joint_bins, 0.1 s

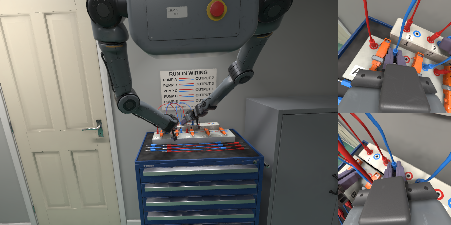R joints 51 10 -102 39 5 4 75, 662 -10 94, 61 55 -56, 67 -75 -1, 13. L joints 22 6 -65 54 40 -37 50, 583 110 59, 80 19 -57, 25 -97 2, 13. Torso joints 781. Base. Camera -547 59 463, 97 2 -23, 1 -100 -5

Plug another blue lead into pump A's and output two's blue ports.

128 128 128 128 128 128 128 75 128 128 128 128 128 128 128 0 128 128 128 128
